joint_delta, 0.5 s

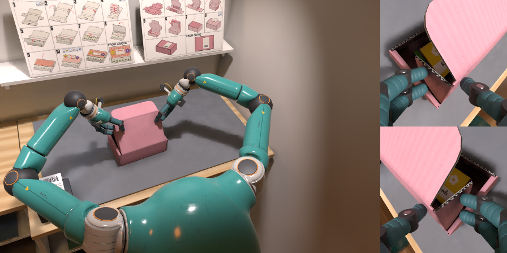R joints 112 72 -69 93 -57 70 -85, 550 -116 166, 0 57 -82, 64 -63 -43, 40, tips 0 -29 145, 12 28 147, -12 28 146. L joints 92 59 -35 99 -80 85 -63, 538 80 169, 6 -56 -83, -56 -71 44, 40, tips 0 29 145, 12 -28 147, -12 -28 147. Torso joints 374. Base. Camera -293 276 1024, 60 -40 -69, -44 -89 13

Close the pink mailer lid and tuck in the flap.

R456450499391567521503499t500501500i500499499m500500500 L462473504414541479508499t500500501i500502500m500501500 B500500500
